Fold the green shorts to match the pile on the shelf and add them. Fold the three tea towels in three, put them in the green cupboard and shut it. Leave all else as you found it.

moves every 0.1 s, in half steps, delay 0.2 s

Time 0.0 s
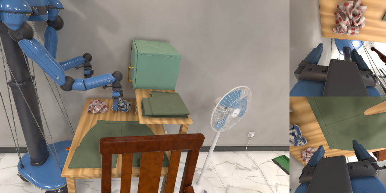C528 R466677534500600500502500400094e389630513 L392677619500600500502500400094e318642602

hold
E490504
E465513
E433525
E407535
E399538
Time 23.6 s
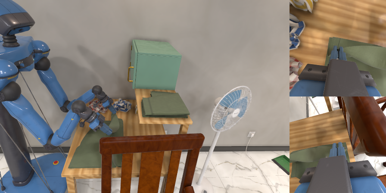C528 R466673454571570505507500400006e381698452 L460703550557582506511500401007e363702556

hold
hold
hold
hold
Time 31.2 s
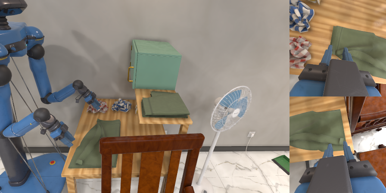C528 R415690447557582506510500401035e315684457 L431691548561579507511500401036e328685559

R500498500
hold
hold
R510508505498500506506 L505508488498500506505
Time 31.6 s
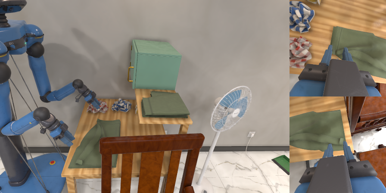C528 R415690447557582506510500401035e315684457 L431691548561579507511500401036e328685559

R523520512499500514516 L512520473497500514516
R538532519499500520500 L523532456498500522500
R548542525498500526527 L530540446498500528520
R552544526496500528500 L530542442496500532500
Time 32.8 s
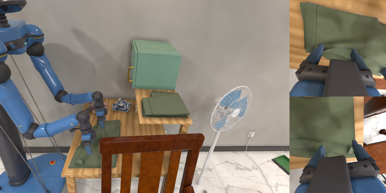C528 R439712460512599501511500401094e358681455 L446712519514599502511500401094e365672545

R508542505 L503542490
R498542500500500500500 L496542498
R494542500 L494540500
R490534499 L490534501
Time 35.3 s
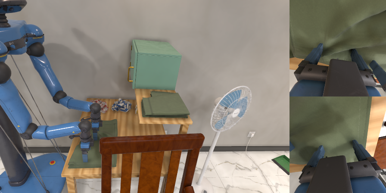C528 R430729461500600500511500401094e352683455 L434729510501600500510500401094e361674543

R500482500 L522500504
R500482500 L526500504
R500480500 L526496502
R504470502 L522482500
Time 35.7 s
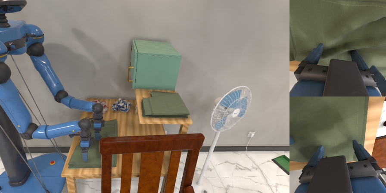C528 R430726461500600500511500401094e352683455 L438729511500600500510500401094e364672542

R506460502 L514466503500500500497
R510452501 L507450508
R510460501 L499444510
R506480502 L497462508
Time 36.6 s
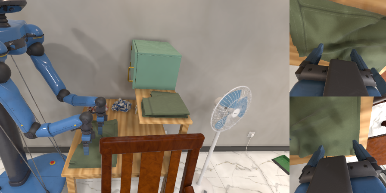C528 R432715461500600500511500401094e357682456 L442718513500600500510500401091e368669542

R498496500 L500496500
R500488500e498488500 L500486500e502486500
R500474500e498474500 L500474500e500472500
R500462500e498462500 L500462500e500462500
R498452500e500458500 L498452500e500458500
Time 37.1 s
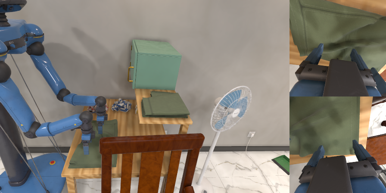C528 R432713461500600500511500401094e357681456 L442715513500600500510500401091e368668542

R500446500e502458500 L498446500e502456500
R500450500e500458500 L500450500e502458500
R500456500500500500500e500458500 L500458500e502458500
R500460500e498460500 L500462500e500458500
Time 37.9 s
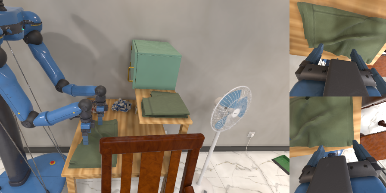C528 R433692461500600500511500401094e357662456 L442695513500600500510500401091e368650542

R500458500e500460500 L500460500e500460500
R500460500e498460500 L500462500e500458500
R500468500e496460500 L500468500e500460500
R498480500e496470500 L500480500e500470500
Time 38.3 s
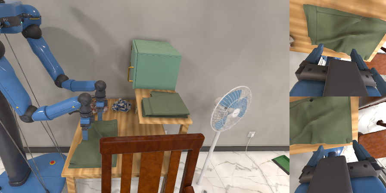C528 R432683461500600500511500401094e357653456 L442686513500600500510500401091e368641542

hold
hold
hold
R502498500
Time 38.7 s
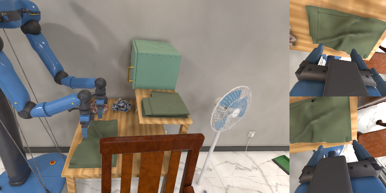C528 R432680461500600500511500401094e357647456 L442683513500600500510500401091e368634542

hold
R498500504500500500494 L494500502
R497508514 L483506509
R494518527500500500481 L471514516
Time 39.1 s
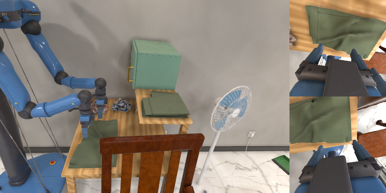C528 R432680461500600500511500401094e357647456 L442683513500600500510500401091e368635542

R491526539 L456522525
R490532549500500500488 L446528532
R488536553 L442530534
R488536551500500498487 L440530534
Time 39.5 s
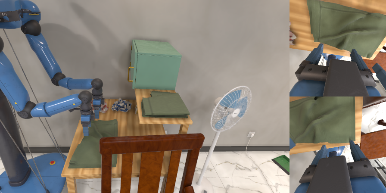C528 R431685468500600500511500401068e355647457 L434687517500600500510500401091e362639545

R488536551 L442532534
R490536551502500500488 L442532534502498502503
R490534551 L442530532
R489532547502500500494 L446528530500500500500
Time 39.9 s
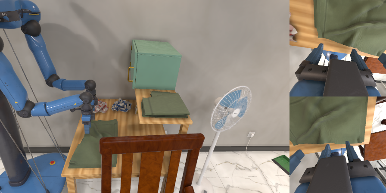C528 R428693480500600499511499401043e352648459 L421694525500600500511500401091e348646551

R493526537 L458524525
R496516526500500500500 L471516516
R497508512 L486506507
R500502502 L496502502
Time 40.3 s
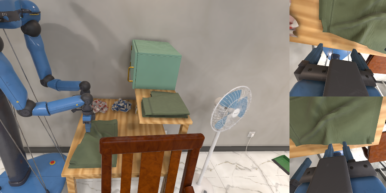C528 R427700489500600500511500401032e352648461 L411700531500600500511500401094e336649556

hold
hold
L500498500
B504500500
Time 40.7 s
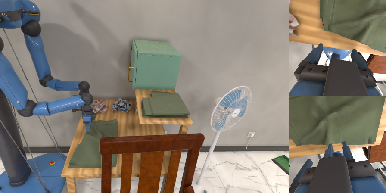C528 R427701490500600500511500401032e352648462 L410701532500600500511500401094e334649557

B510500500
B516500500
B522500500
B527500500
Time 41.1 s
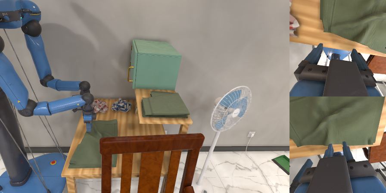C528 R429700490501600500511500401032e354648462 L412700532501600500511500401094e336649557

B530501500
B532501499
B534500499
B535500500
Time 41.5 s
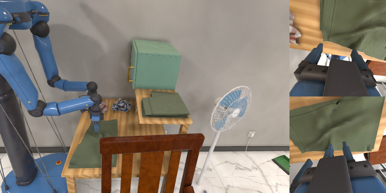C528 R444701492500600500511500401032e369648464 L427700533500600500511500401094e351649558

B534501500
B533501500
B531500500
B527500500
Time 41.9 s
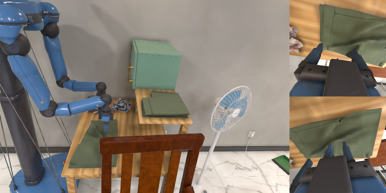C528 R459701494500600500510500401032e384648465 L442700535500600500511500401094e366649560

B522500500
B517500500
B511500500
B505500499
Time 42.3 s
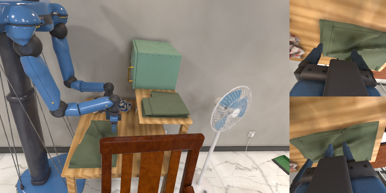C528 R469701495500600500510500401032e393648466 L452701536500600500511500401094e375649561

hold
hold
hold
hold
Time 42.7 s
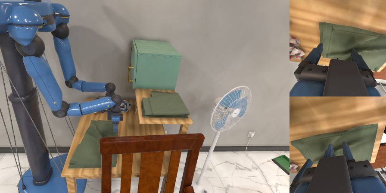C528 R470700495500600500510500401032e396648466 L454700536500600500511500401094e378649561

hold
hold
R500506500e500506500 L500506500e500506500
R498520500e500520500 L498520500e500520500
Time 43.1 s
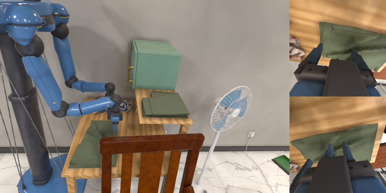C528 R470701495500600500510500401032e395648466 L454700536500600500511500401094e378649561

R498534500e500534500 L498534500e500534500
R500546500e500540500 L500546500e500540500
R502550500e500540500 L502550500e500540500
R500542500e500540500 L500542500e500540500
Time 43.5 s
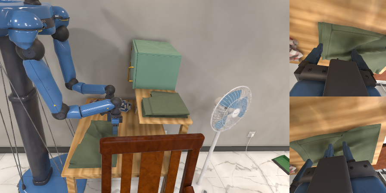C528 R470706495500600500510500401032e395652466 L454706536500600500511500401094e378653561

R500536500e500540500 L500536500e500540500
R500532500e500540500 L500532500e500540500
R500520500e500534500 L500520500e502534500
L500506500
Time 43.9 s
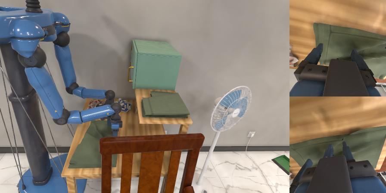C528 R470716495500600500510500401032e395661466 L454716536500600500511500401094e378662561

R500500500
hold
hold
hold
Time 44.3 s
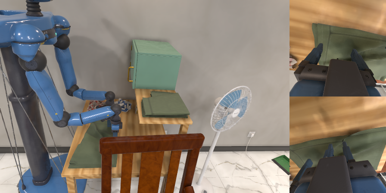C528 R470718495500600500510500401032e396665466 L454718536500600500511500401094e378667561

R494518506 L510520503
R491538513 L523538506
R491542515 L529542506
R493538515 L526538504
R495530508 L514530503
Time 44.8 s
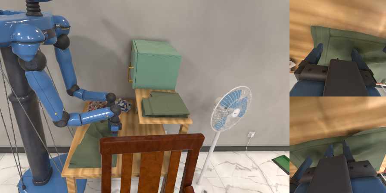C528 R469723496500600500510500401032e395665467 L457723537500600500511500401094e382666560

R498520502 L504520502
R500514500 L502514500
R502514502500500500497 L504512500
R508510501500500502509 L510508501
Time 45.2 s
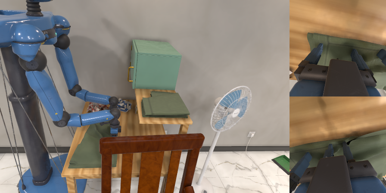C528 R468729498500600500510500401032e395665467 L460729538500600500511500401094e384666560

R514510501500500502490 L516504503
R516510501 L520504502
R518506501 L522502502
R518504501 L522502502
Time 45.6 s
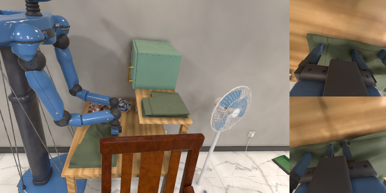C528 R470730498500600500510500401029e397665468 L461730538500600500511500401094e385665560

R516504501500500500504 L520504502
R510504499
hold
L502502500
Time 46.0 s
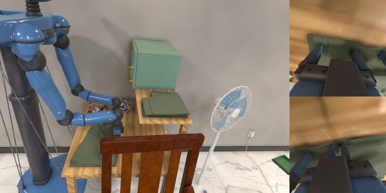C528 R474730499500600500510500401023e400664469 L466730538500600500511500401094e389664559

hold
hold
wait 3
R500496500500492502500 L500496500500500500495
R500486500500482502504 L498486500500500500490
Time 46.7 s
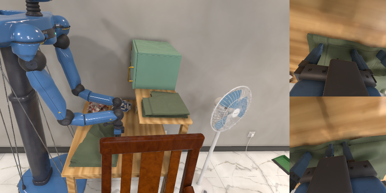C528 R474730499500600500510500401031e400664469 L466730538500600500511500401094e390664559

R502476502500472500500 L494476500
R500470504500466500500 L488470501498500500490
R496472506500464500500 L482474503500500498500
R497480510500464500500 L478482504502500496497
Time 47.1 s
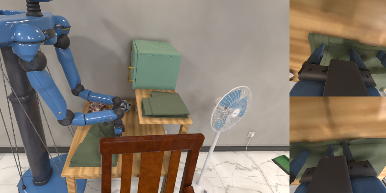C528 R474727499500600500523500403032e400664469 L466727538500600500511500401084e389664559

R499488510500464500500 L480488504502500494500
R499492510500464500500 L484492505499500492496
R499494508500464500500 L484494505499500492500
R499494508500464500503 L482494505501500492497
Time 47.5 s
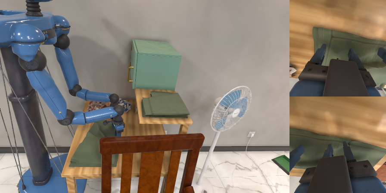C528 R474723501500600500549500413035e400663469 L462723539503600501511500401074e383666560

R499494510500464500500 L482494503501500492500
R497494512500464500500 L480494506502500494496
R497496512500462500500 L478494506502500494500
R499496512500462500500 L478496506501500492497
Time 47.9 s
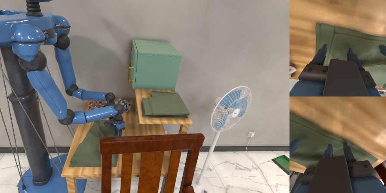C528 R474721503500600500572500430035e401663470 L458721540510600501511500401067e376667562

R499494512500464500500 L478496506501500492500
R497494512500464500500 L478494506499500492496
R497494514500464500500 L480494506499500492500
R497496514500464500500 L480496506501500492497
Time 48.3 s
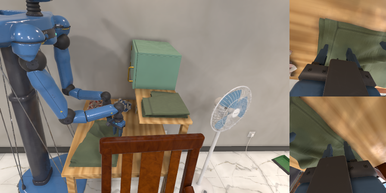C528 R473720506500600500590500457038e401663471 L453720542516599502511500401056e366668565

R499496514500464500500 L482496505501500492500
R499496516500464500500 L484496505501500492497
R497496516500464500500 L484498505502500494500
R497498516500464500500 L484498505500500494500
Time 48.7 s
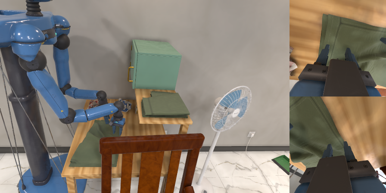C528 R473719509500600500598500480038e402663472 L449719543521598502511500401053e361668567

R497498518500464500500 L486498505500500494500
R498498522500464500500 L486500505502500496497
R498498524500464500500 L490500503
R498498524500464500500 L490500503500500498500
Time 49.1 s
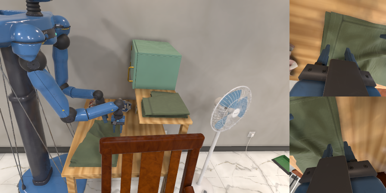C528 R472719513500600500600500509038e403662474 L446719544526597503511500401050e355667569

R498500524502464500500 L490500503
R496500524502464500500 L490500503500500498500
R496500526500464500500 L492502503
R498500528500464500500 L492502503500500496497
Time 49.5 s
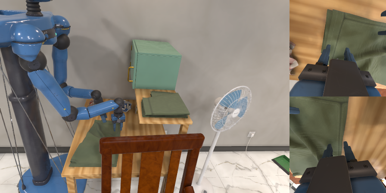C528 R472719518500600500593500536038e404661476 L443719545528596503511500401047e352667570

R498502528500464500500 L494502502
R498500526500464500500 L494502502502500498500
R496500526500464500500 L494502502502500498500
R498500526500464500500 L494502502500500498496
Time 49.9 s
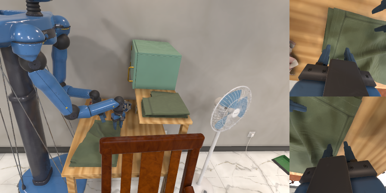C528 R471719524500600500579500561038e405660479 L442719545530595503511500401047e349666571

R498502526500464500500 L494502502500500498500
R498502526500464500500 L496502502500500496500
R498502524502464500500 L496502500
R498502524502464500500 L496502500500500498500
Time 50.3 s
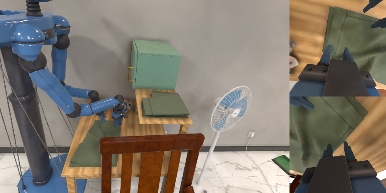C528 R471719530500600500559501581038e407659482 L441720546531595504511500401041e347666572

R496504528500464500500 L496502502
R497504534500464500500 L494504502500500498500
R497506538500462500500 L496506500
R497508540500462500500 L498506500
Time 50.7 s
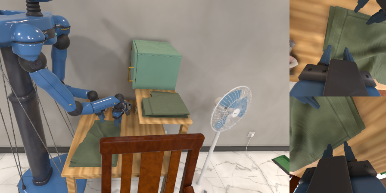C528 R470720537500600500531500595038e409656487 L440721546533594503511500401041e345665573

R497508538500464500500 L498506502
R497510536500466500500 L498508500
R498508530502472500500 L500506500
R498504520502480500500 L500504500
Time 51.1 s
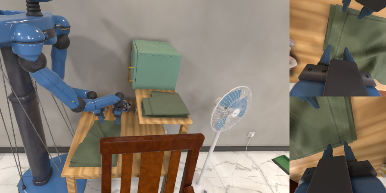C528 R469722546500600499502501600038e412652493 L439722546534594503511500401041e345665573

R499502510500490500500
hold
hold
hold
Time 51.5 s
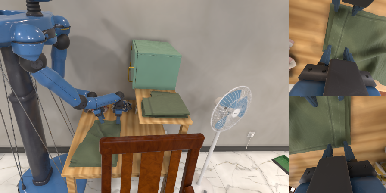C528 R469723549500600500489500599038e413651495 L439723546534594503511500401041e345665573

hold
R500510500 L500508502
R498520498 L500518502
R498524498 L498522502
R498524498 L498520502
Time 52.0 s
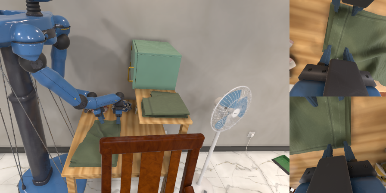C528 R469725549500600500490500599038e413651495 L439724547534594503511500401041e345665573

R498518500 L500516502
R500512500 L500512502
R500510500 L500508500
R500510498 L500508500500500500497
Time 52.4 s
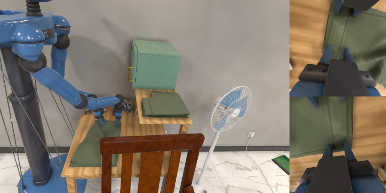C528 R469729549500600500490500599038e413650496 L439728547534594503511500401041e345665573

hold
hold
R500506500500500500500 L500504500500500500496
hold
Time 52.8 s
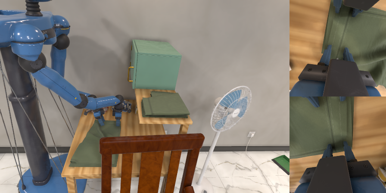C528 R469730549500600500489500599038e414650496 L439729547534594504511500401039e345665573

R500506498 L500504500500500502503
hold
hold
R500506498500500500494 L500504500500500500490
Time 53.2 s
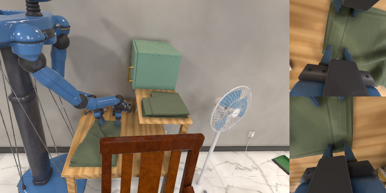C528 R469730549500600500489500599038e413650496 L439729547534594504511500401037e345665573

L500504500500500500490
R500506498498500500494 L500502502498500500490
hold
L500504500
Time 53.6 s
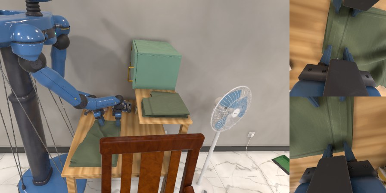C528 R469730549500600501489499599035e413651495 L439729547534594504511500401040e345665573

L500504498500500500503
R500506498500500500492 L500504500500500500495
L500504500
R500504496498500500490 L500502498500500502490
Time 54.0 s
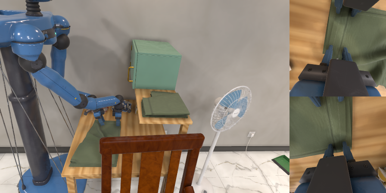C528 R469730549500600500489500599033e413650496 L439729547534594504511500401033e345665573

L500502498500500502490
R502506494500502500490 L502504496500500500490
R502506494500502500490
R500504494498500502492 L500502496500500500493
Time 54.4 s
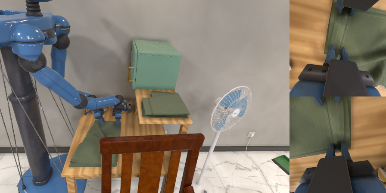C528 R469730549500600500489500599017e413651496 L439729547534594504511500401016e345665573

R500506494
R502506494500500500500 L500504498498500502495
L500504498
R500504494498500500495 L500504498
